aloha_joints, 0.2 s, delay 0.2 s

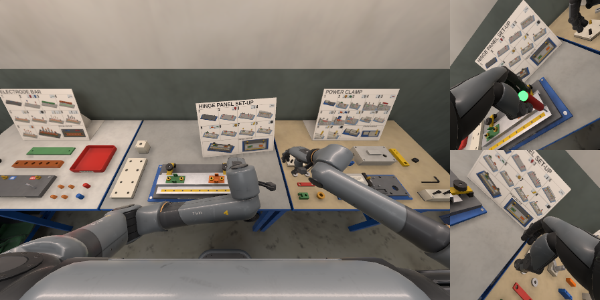R joints -6 69 -23 127 34 -49 36, 478 -286 151, 0 0 -100, 97 25 0, 46, tips 16 15 123, 26 78 125, 6 78 125, -13 40 67. L joints 27 18 -70 119 -8 -105 74, 406 -46 183, 3 8 -100, -100 1 -3, 13, tips 16 -30 123, 25 -63 125, 6 -55 125, -14 -43 56. Torso joints 818. Base. Head 0 52. Camera 125 0 715, 61 0 -79, 0 -100 0
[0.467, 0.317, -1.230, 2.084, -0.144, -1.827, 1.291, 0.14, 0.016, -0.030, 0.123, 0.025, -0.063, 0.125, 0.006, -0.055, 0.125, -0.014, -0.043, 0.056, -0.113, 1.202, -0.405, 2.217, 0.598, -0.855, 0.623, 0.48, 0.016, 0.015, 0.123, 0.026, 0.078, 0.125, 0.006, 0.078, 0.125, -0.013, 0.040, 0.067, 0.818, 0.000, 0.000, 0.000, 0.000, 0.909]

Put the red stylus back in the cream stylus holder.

[0.493, 0.345, -1.085, 2.217, -0.070, -1.930, 1.171, 0.00, 0.019, -0.049, 0.117, 0.024, -0.047, 0.119, 0.006, -0.052, 0.124, -0.013, -0.043, 0.056, -0.110, 1.201, -0.407, 2.218, 0.596, -0.858, 0.624, 0.48, 0.017, 0.015, 0.123, 0.026, 0.078, 0.125, 0.006, 0.078, 0.124, -0.013, 0.040, 0.066, 0.818, 0.000, 0.000, 0.000, 0.000, 0.908]
